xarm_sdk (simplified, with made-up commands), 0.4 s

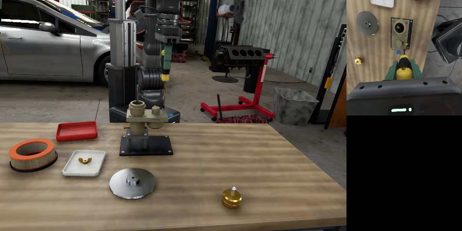R 356 -251 290, 0 0 -100, -84 54 0, 32. Base. Camera 863 -846 439, -56 73 -39, 77 63 7
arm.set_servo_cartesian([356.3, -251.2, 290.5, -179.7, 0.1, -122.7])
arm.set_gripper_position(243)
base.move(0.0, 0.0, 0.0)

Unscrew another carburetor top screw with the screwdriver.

arm.set_servo_cartesian([358.1, -251.5, 287.3, -180.0, -0.1, -69.1])
arm.set_gripper_position(169)
base.move(0.1, 0.1, 0.0)
